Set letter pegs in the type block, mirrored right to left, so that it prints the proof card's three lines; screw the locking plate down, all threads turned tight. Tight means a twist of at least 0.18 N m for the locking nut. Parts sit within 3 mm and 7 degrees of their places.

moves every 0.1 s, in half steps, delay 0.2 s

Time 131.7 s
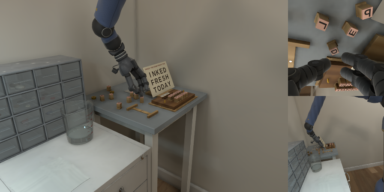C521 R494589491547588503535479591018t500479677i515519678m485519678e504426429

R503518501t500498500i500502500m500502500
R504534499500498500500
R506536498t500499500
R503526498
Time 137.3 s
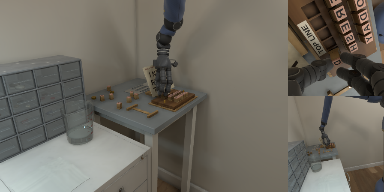C521 R518593493493593464537469412008t500485677i515517678m485512677e529425441

R508500502489502517500
R508500502491502515500e538550528
hold
hold
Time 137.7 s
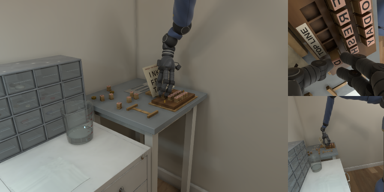C521 R519593494482589457540467415008t500485677i515517678m485512677e539431446

hold
hold
hold
hold
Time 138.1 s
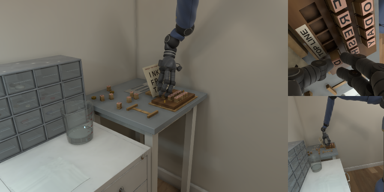C521 R520593494480588456541467415008t500485677i515517678m485512677e541433447

R501496497
hold
hold
hold
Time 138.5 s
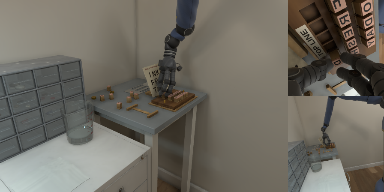C521 R520593494480588456540467415008t500485677i515517678m485512677e541433447

Rt500501499i500498499
Rt500499500i500501500
Rt500498500i500502500m500502500
Rt500497500i500503500m500504500
Rt500496500i500504500m500504500
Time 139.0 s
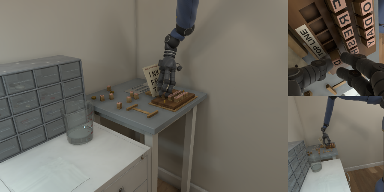C521 R520593494480588456540467415009t500484677i515517678m485512677e541433447

Ri500503500m500503500
hold
Ri500502500
Ri500501500
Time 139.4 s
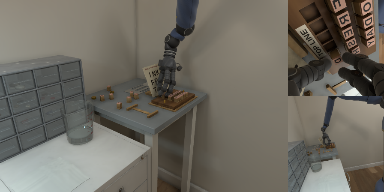C521 R520593494480588456540467415016t500480677i515521678m485516677e541433447

hold
R499494498
R499488498
R499480498t500499500i500499500m500501500
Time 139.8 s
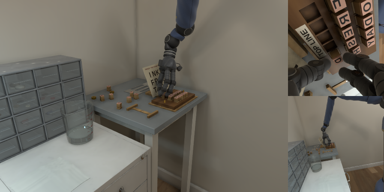C521 R520593494480588456540467415018t500479677i515522678m485516677e541433447

R498472497i500498500m500502501
R493460493t500500499m500502501
R485448484499502496500i500498500m500502501
R460452464503510486500e488448474
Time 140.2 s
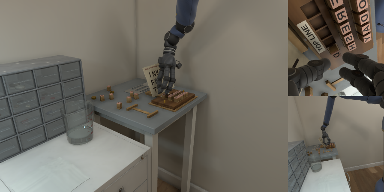C521 R519589494480588456540467415018t500479677i515521678m485517677e541430447

R434466443506516477500e486434464
R420482430510522472500e487442466
R418496430512524468500e477460472
R417508440513526465500e449484476
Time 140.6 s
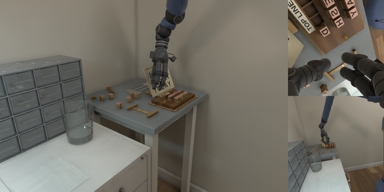C521 R509581486486591460529465411018t500479676i515519678m485519678e539417440

R411516463516530463500
R414522492520534461500
R442516546522534461500
R476510590523532466500
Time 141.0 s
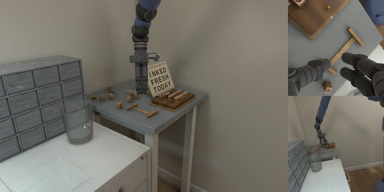C521 R491584476503596471501471404018t500479676i515519678m485519678e530410433

R499508604520526472500
R507510594517520479500
R507514572513512487500
R506516549508506494500
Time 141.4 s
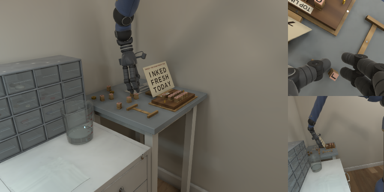C521 R487587497522596483472489404018t500479676i515519678m485519678e513423433

R505508523
hold
hold
hold
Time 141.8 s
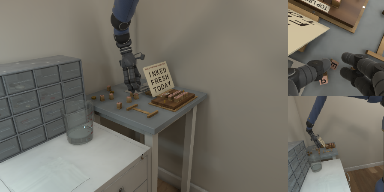C521 R487590503524596485469493405018t500479676i515519678m485519678e511428434

hold
hold
R503498501
hold
hold
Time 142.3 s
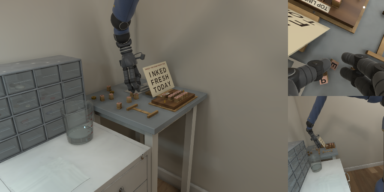C521 R487590503524596486470493405018t500479676i515519678m485519678e511428434

R503498501t500499500i500501500m500502500
R504506499i500502500
R506514501499500498500
R504520499
